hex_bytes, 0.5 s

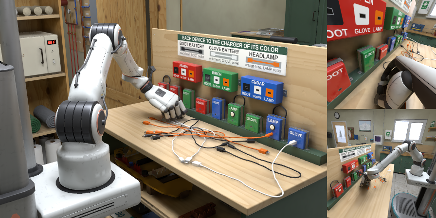R 43 571 1688, 28 90 35, 80 -1 -60, 7, tips 25 45 153, 25 85 155, 9 61 97, -13 57 87, -30 57 78. Base. Camera 570, -1 30 95, 100 2 0

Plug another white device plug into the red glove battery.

7978057E7800800800F2C800800800800800800800800800800800800800800800800800800
